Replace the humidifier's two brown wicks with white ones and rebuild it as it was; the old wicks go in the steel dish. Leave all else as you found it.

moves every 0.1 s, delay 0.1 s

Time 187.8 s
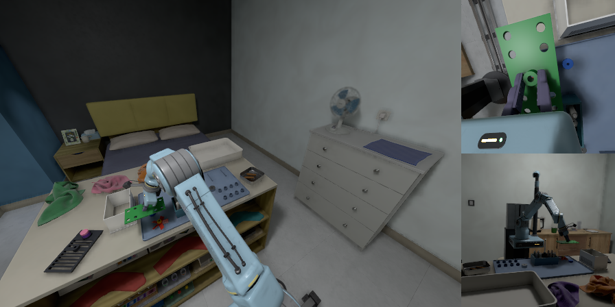C530 R404639378456587476452500588021e469558331

R538472525
R538473526
R538475527
R539478527
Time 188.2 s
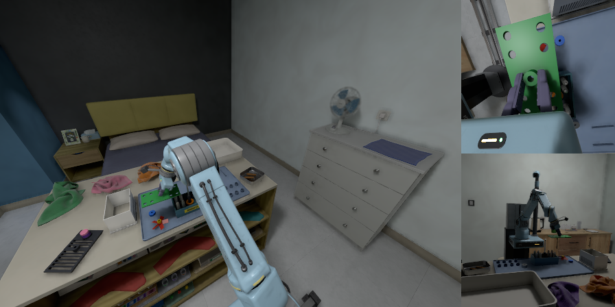C530 R421627390456587476452500588021e479553335

R538483526
R533492522
R526501517
R515508510
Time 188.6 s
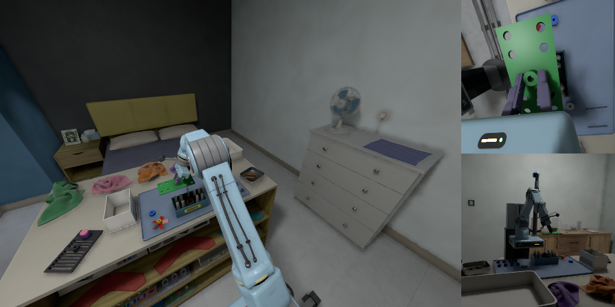C530 R435623399456587476452500588021e486553339

R506510505
R501507501
hold
hold
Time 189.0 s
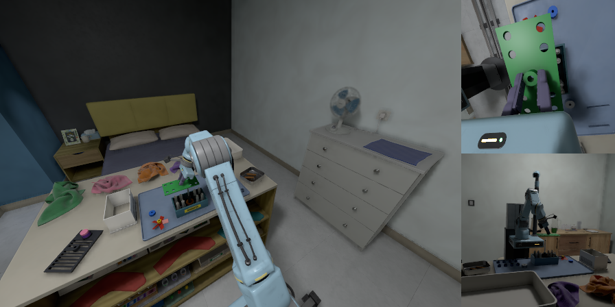C530 R437626400456587476452500588021e487554341

R500500500
R500500501
R501500504
R502500510
R504502518
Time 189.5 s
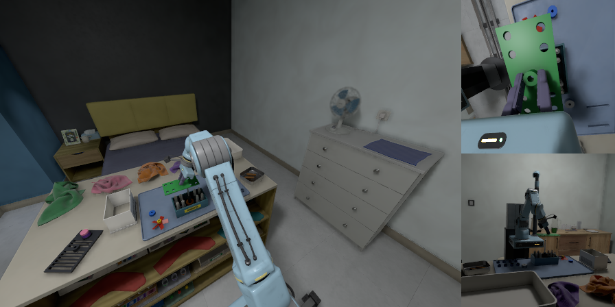C530 R437626402456587476452500588021e487555342

R506504525500501500500
R506507523
R504510517
R502509509
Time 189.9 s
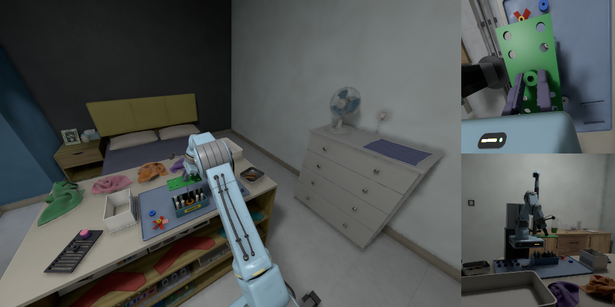C530 R439628411456587477453500588021e487562349

R501506503
R500505500
R500506500
R500506500
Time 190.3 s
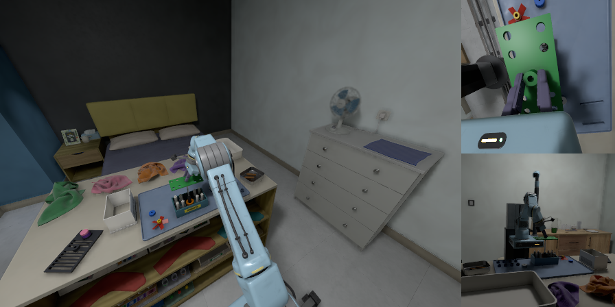C530 R440631412456587477453500588021e487564350

R500504500
hold
R500501500
hold
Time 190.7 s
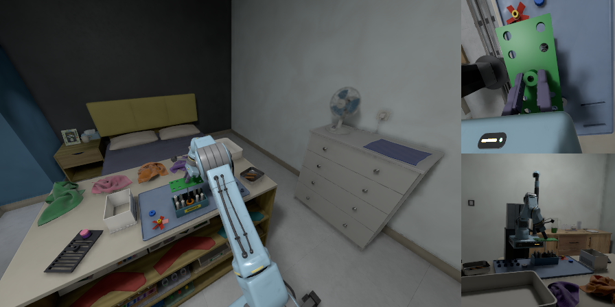C530 R440633412456587477453500588021e487564351

hold
R500505500
R500511500
R500521500
R500528500
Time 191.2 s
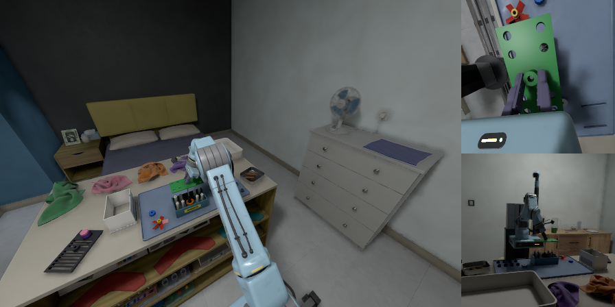C530 R440636412456587477453500588021e486566352

R500532500
R500531500
R501526500
R501521500
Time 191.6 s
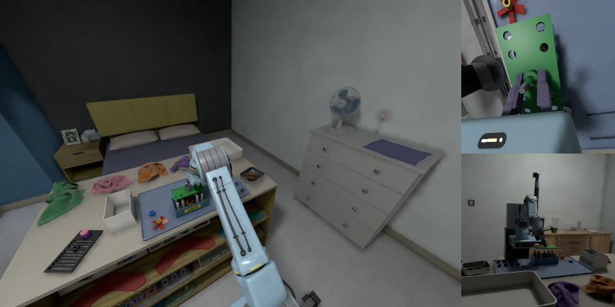C530 R440650412456587477453500588021e485571355

R500515499
R500510500
R500506500
R500505500
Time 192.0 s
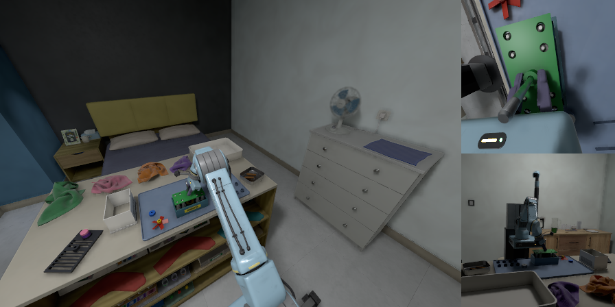C530 R440656412456587477453500588021e484573356

R500503500
hold
hold
R500503500500500500512
hold
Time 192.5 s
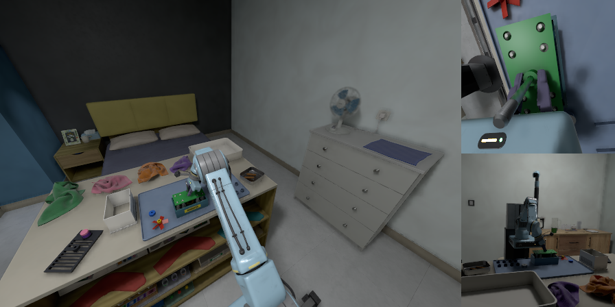C530 R440656412456587477453500588023e484573356

hold
hold
R500500500
hold
hold
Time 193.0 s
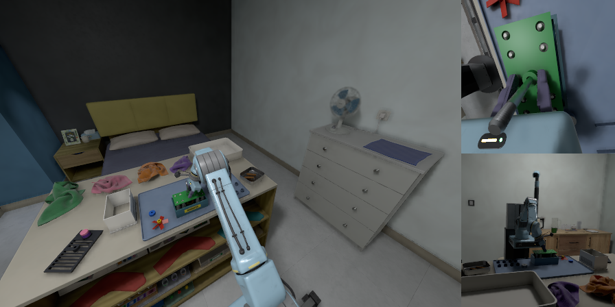C530 R440657412456587477453500588033e484574356

R500497503
R501494506
R504490506
R506486505
R510479506
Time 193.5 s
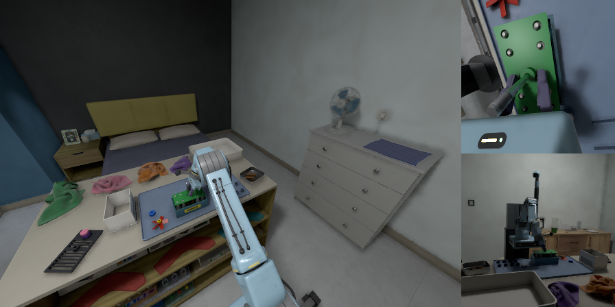C530 R441653414456587477453500588033e486573356

R513477507500500500518
R518479511500502500500
R523486516500506500500
R529495521500512500500
